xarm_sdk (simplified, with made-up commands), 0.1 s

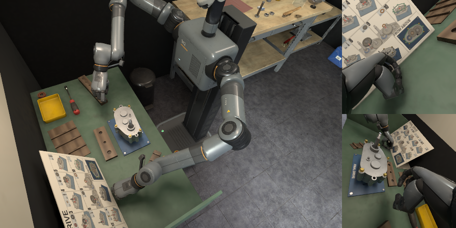R 556 -91 978, 0 0 -100, 65 76 0, 10, tips 18 28 108, 26 65 109, 6 44 75, -13 40 67. L 662 331 831, 6 -4 -100, -98 19 -7, 2, tips 17 -32 107, 25 -56 109, 6 -44 68, -13 -41 60. Base. Camera 689 599 1807, -37 -44 -82, -85 52 10
right.set_servo_cartesian([556.2, -91.3, 978.3, 180.0, 0.0, 139.6])
right.set_gripper_position(89)
right.move_thumb(17.5, 27.7, 107.8)
right.move_index(25.6, 64.5, 108.8)
right.move_middle(5.6, 43.9, 74.6)
right.move_ring(-13.1, 40.2, 67.1)
left.set_servo_cartesian([662.2, 331.2, 830.8, -176.0, -1.5, -100.8])
left.set_gripper_position(17)
left.move_thumb(16.9, -31.6, 107.4)
left.move_index(24.7, -55.8, 109.4)
left.move_middle(5.6, -44.3, 67.8)
left.move_ring(-13.3, -40.9, 60.3)
base.move(0.0, 0.0, 0.0)

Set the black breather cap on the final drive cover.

right.set_servo_cartesian([555.8, -91.5, 978.6, 179.9, 0.1, 139.7])
right.set_gripper_position(90)
right.move_thumb(17.6, 27.8, 107.8)
right.move_index(25.7, 64.1, 109.1)
right.move_middle(5.6, 43.3, 73.9)
right.move_ring(-13.0, 40.2, 67.4)
left.set_servo_cartesian([661.8, 331.4, 847.1, -176.2, -1.4, -100.8])
left.set_gripper_position(0)
left.move_thumb(18.0, -35.4, 106.2)
left.move_index(24.8, -52.6, 107.9)
left.move_middle(5.6, -44.2, 67.6)
left.move_ring(-13.2, -40.9, 60.2)
base.move(-0.2, 0.0, 0.0)
